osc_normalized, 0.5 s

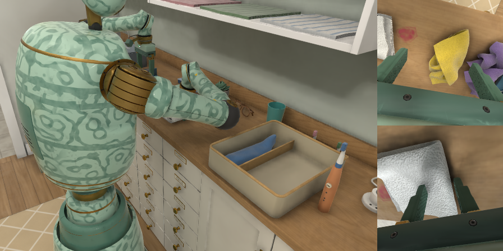R 438 54 27, -1 28 -96, 3 -96 -28, 44. L 401 295 162, 0 0 -100, 1 100 0, 100. Base. Camera -200 -855 600, 52 70 -49, 81 -58 3

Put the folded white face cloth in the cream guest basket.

[0.003, 0.011, -0.052, 0.000, 0.000, 0.000, 0.21, 0.000, 0.000, 0.000, 0.000, 0.000, 0.000, -0.83, 0.000, 0.000, 0.000]
